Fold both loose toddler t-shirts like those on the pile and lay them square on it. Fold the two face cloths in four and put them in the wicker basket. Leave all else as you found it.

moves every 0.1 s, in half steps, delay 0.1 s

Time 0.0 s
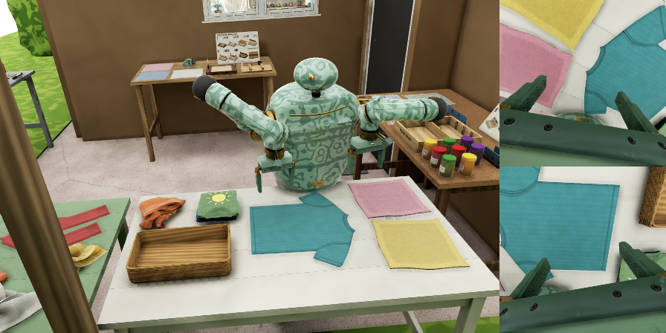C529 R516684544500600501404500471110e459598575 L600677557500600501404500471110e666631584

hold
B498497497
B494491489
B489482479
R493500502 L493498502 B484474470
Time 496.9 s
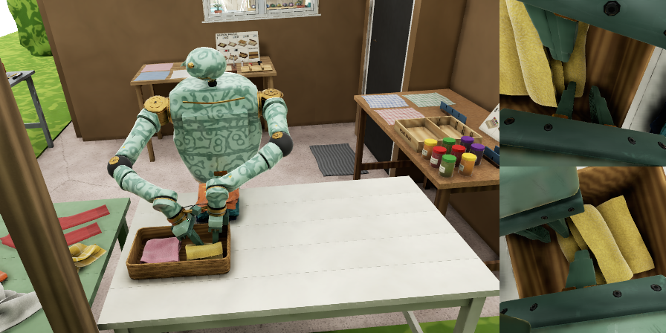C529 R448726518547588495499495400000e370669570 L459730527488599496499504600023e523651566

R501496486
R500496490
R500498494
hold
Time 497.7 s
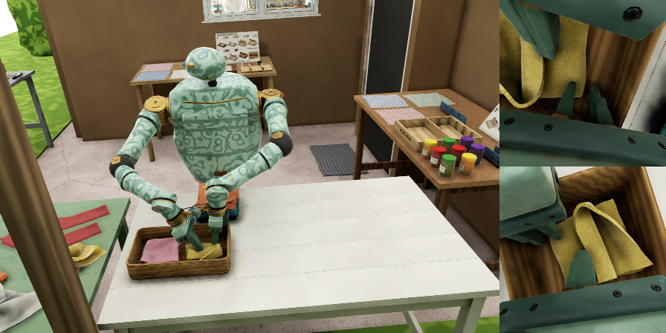C529 R449725515547588495499495400000e372669569 L459730528488599496499504600023e523651566

hold
hold
hold
hold
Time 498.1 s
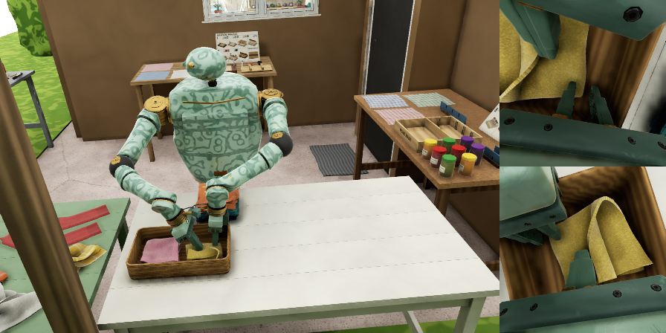C529 R449725515547588495499495400000e372669569 L459730528488599496499504600023e523651566

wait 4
R501500496
R500500490
R500498485
R500498484498500500500
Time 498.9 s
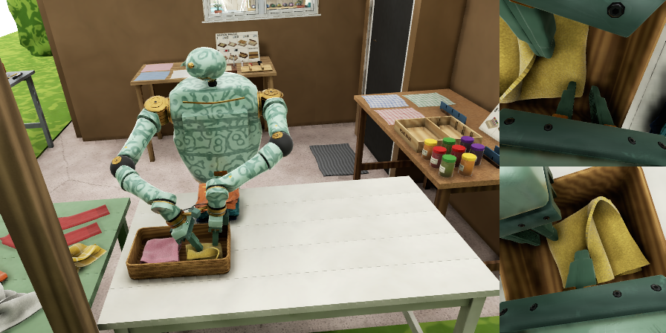C529 R449725513547588495499495400000e373669568 L459730528488599496499504600023e523651566

R500498482
R503498480
R502496482
R500496482
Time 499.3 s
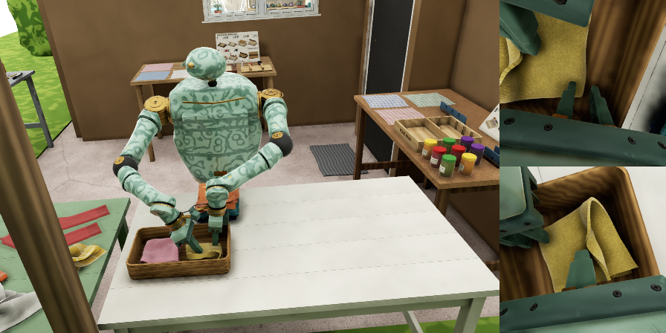C529 R449725509547588495499495400000e376669567 L459730528488599496499504600023e523651566

R500496485
R502496490
hold
hold
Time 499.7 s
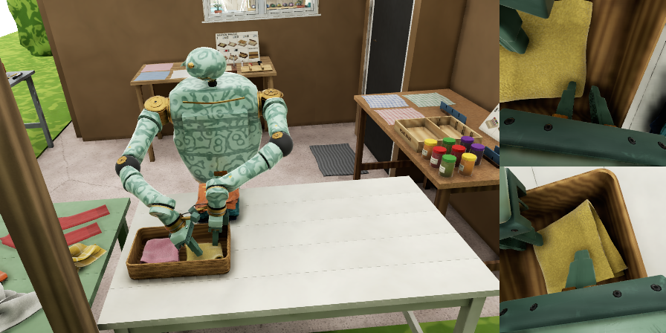C529 R449724506547588494499494400000e379668566 L459730528488599496499504600023e523651566

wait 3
R498500500
hold
R500500502
hold
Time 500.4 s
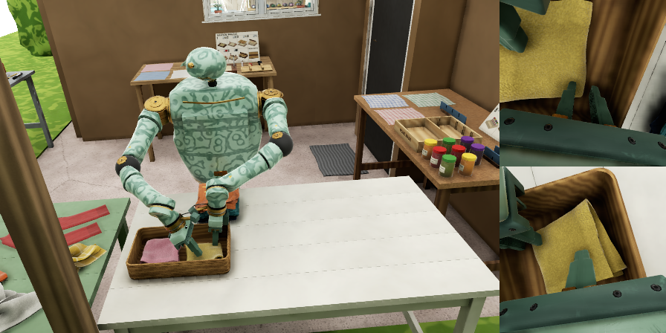C529 R449724506547588494499494400000e379668566 L459730528488599496499504600023e523651566

hold
hold
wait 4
R495494505501500504500
R489488510503500511500
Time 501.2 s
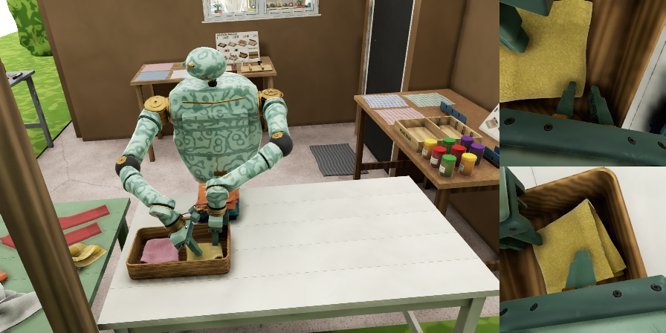C529 R449724506546588494499494400000e379668566 L459730528488599496499504600023e523651566

R484488515504498517500
R481490518503496519500
R478496521503496521500
R478502523503498521500
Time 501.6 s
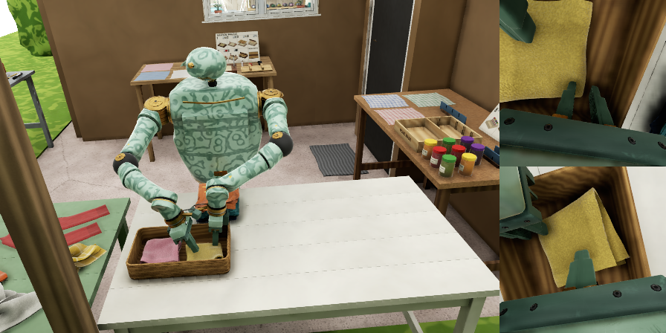C529 R445722509535594497501497400000e378664565 L459730528488599496499504600023e523651566

R483508520503498519500
R487514517502498517500
R493520511
R497524505
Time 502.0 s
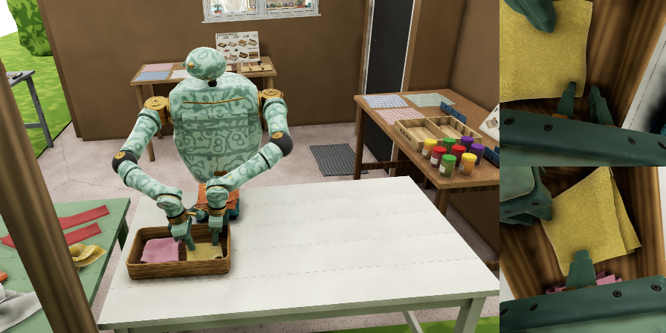C529 R441725513522598499502498400000e378662564 L459730528488599496499504600023e523651566

R500516502
hold
hold
hold
hold
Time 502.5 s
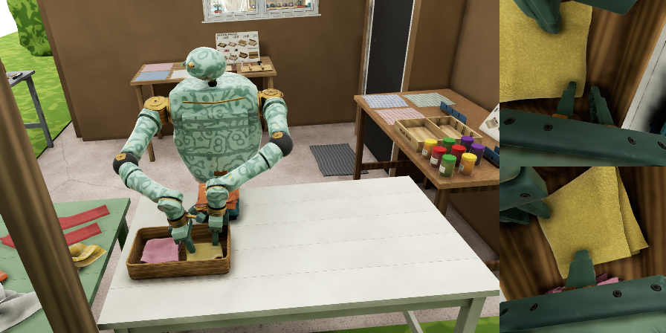C529 R441727513522598499502498400000e378664565 L459730528488599496499504600023e523651566

hold
R500502502
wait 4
R502502500
hold
hold
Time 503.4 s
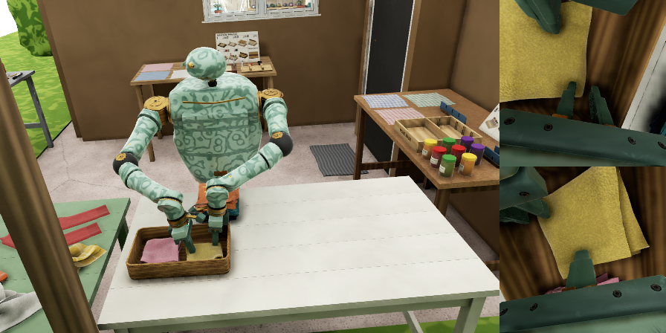C529 R441728513522598499502498400000e378664565 L459730528488599496499504600023e523651566

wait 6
R500502500
hold
hold
hold
R500500506
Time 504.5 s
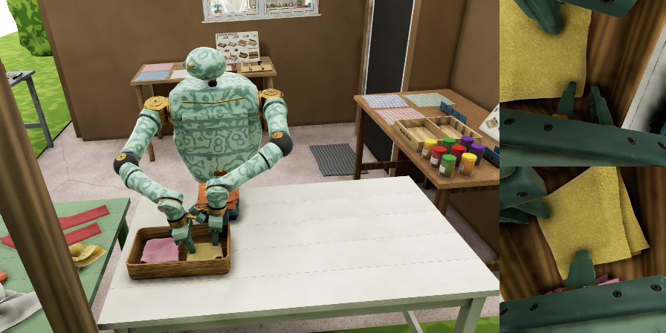C529 R441728513522598499502498400000e378664565 L459730528488599496499504600023e523651566

R499500512
R499500514
R499500514
R499502514
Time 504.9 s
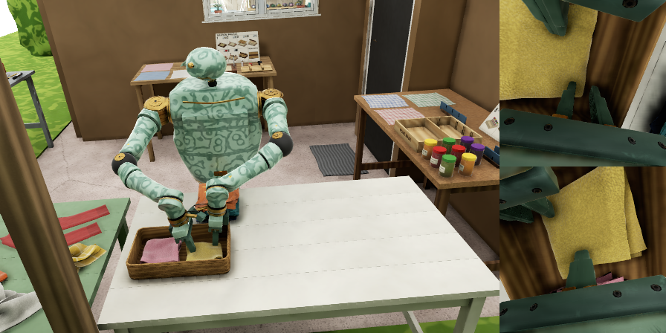C529 R441728516522598499503498400000e377664565 L459730528488599496499504600023e523651566

R500502515
R500500515
R499500512
hold
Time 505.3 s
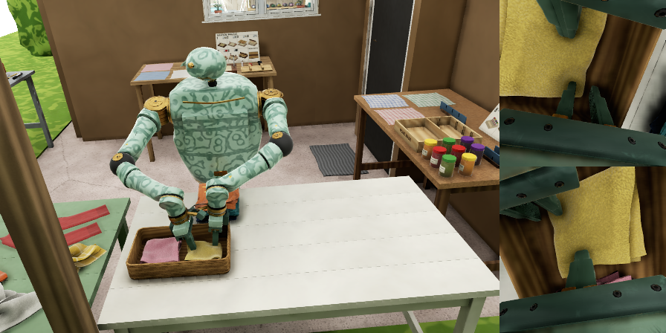C529 R441728519522598499502498400000e375665566 L460730528488599496499504600023e523651566

R499500504
hold
hold
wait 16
R500488500 L500490500
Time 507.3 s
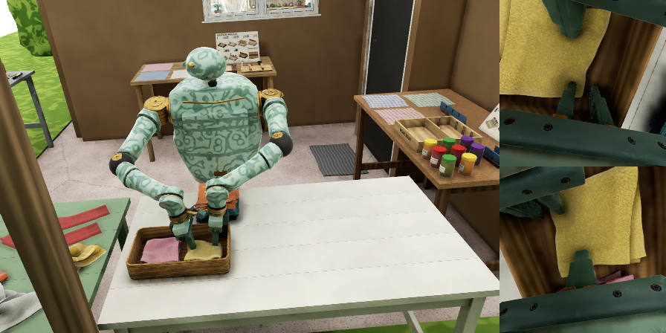C529 R441728519522598499502498400000e374665566 L459730528488599496499504600023e523651566

R500476500500500502500 L500474500
R500464500 L503458497500498502500
R498454501497498503500 L506448493498496501500
R494452500495496505500 L508448492496496499500
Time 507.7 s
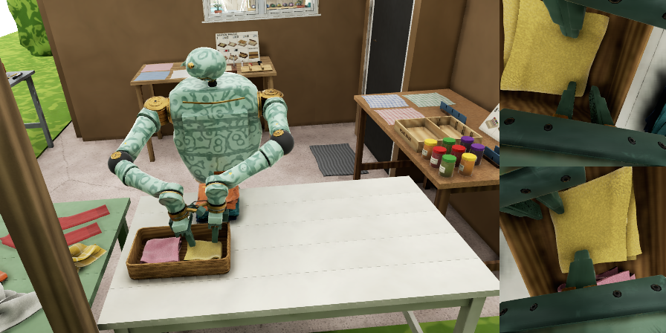C529 R441724519521598499502498400000e373662566 L460725527488599496498504600023e525648566

R488454499492496506500 L513448491494494499500
R482454498492498506500 L517448490494494500500
R480452499492498506500 L521450491494496500500e522462501
R480452499494498507500 L523452491496498499500
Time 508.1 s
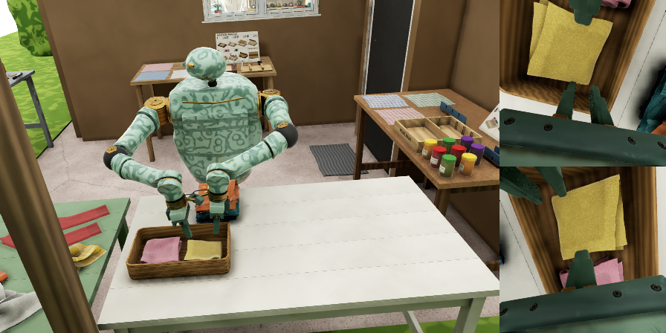C529 R438713519517598494505493400000e370656565 L462714525488599492494508600023e529641566

R478452499495498505500 L522452493497498497500
R474454498495500505500 L524452494495500497500
R471454499495502505500 L526454494494500499500
R477462501 L521466497
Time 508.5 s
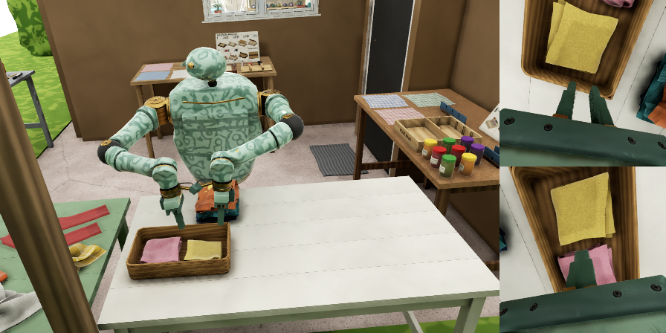C529 R433703518513599489506488401000e366650566 L468703523490599488493512599023e534633567

R484474500498500501500 L517476498498500500500
R492488500 L508488500
hold
hold
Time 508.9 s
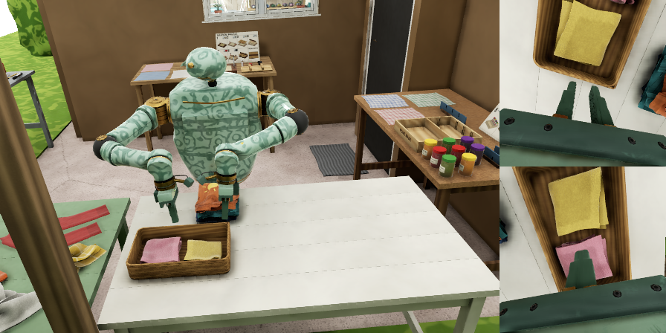C529 R429697518511599487506486401000e363647567 L471698522490598486493514599023e537630568

hold
R494492509500500502540 L516490510500498498540
R485482519499502504540 L534480521501496496540
R479472528499504504540 L552474530501496496540
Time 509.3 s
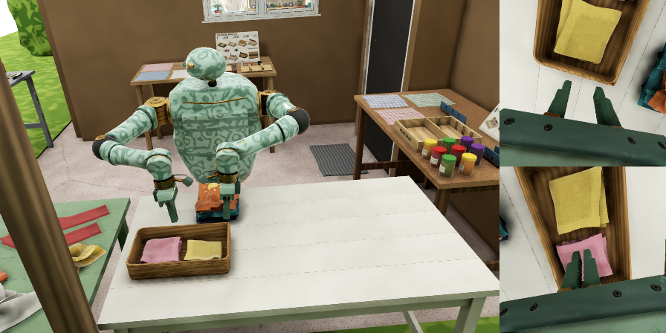C529 R428696519510599487506486401021e363646567 L474696523491599486492513599052e538629568

R476468531501504504540 L563470536501496496540
R475468533501504504540 L567468537501496496534
R475468533501504504535 L567466537501496496500
R473468533501504504500 L566466539501496494500
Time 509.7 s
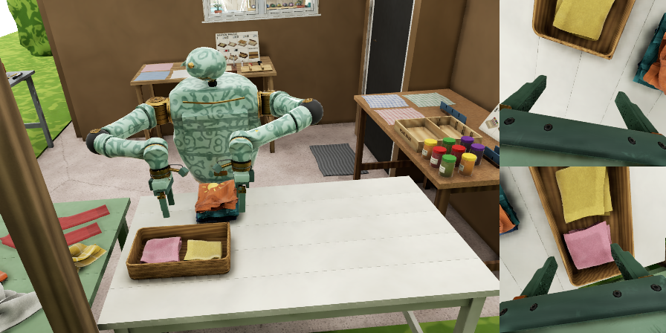C529 R423690526507599486503486401099e357641570 L487690531494599486489514598110e551624573

R473466534501504504500 L566466539501496494500e554466540
R473466534501504504500 L567466537501496494500
R473466533 L569466538501496494500
R475468533501504504500 L567468537501496494500
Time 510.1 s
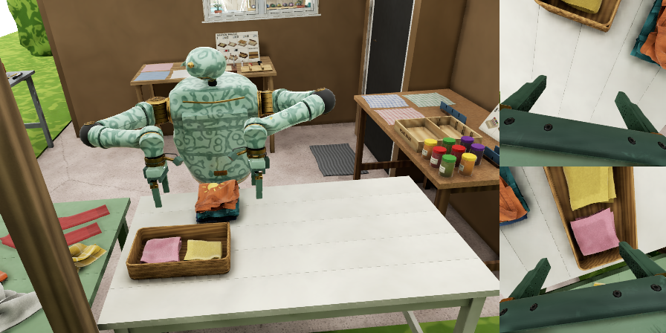C529 R416682533504599486500486401109e351635574 L502682539498599486487514598110e563617582

R476470531501504504500 L563468536501496496500
R479476526 L552474530501496496500
R487482519501502502500 L536482521
R492490508 L518492511
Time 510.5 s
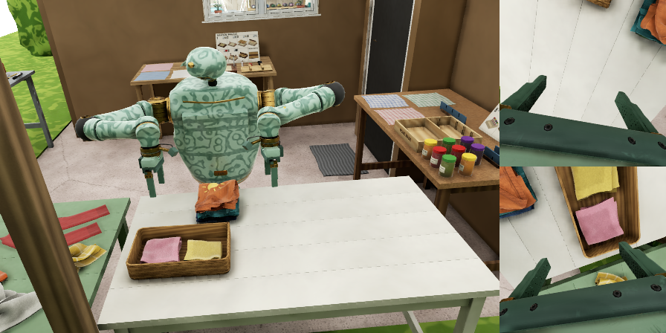C529 R412677539501599486499486401109e346631578 L514676546501599485484514598110e573614592

L505498503
R500500500500500500500
hold
hold
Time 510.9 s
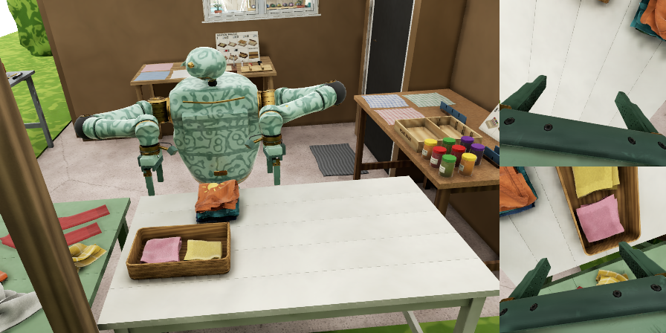C529 R411676539500599486498486401109e346630578 L515676547501599486484514598110e575614594

hold
hold
hold
hold
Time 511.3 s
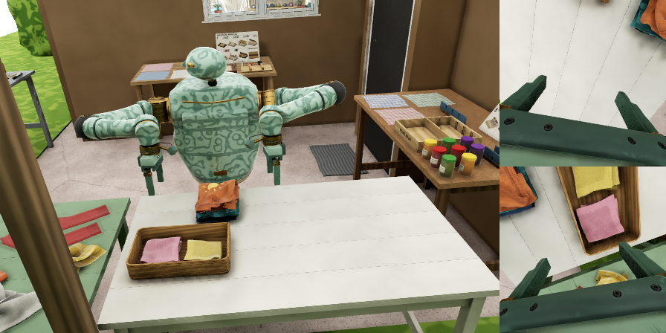C529 R411676539500599486498486401109e346630578 L515676547501599486484514598110e575614594

hold
hold
hold
hold
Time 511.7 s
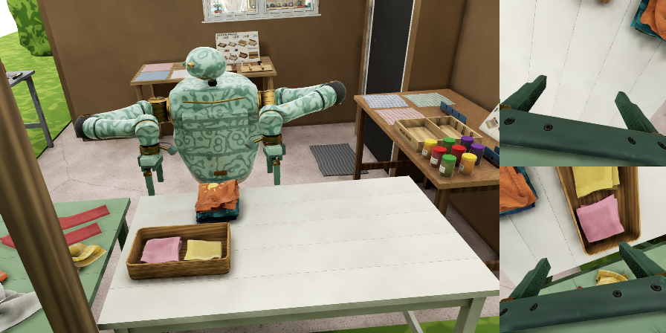C529 R411676539500599486498486401109e346630578 L515676547501599486484514598110e575614594

done
